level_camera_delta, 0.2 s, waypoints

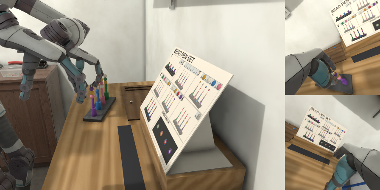R -226 193 499, 0 100 0, 100 0 -1, 119, tips 21 -14 152, 30 130 154, 6 130 155. L -238 303 917, 0 100 0, -93 0 -38, 21, tips 21 -37 153, 34 -79 155, 9 -79 155. Base. Camera 482, 0 37 93, 100 1 0

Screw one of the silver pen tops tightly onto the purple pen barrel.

R500501500t500500500i500500500 L500500499500500500499t500499500i500501500m500501500 B500500500
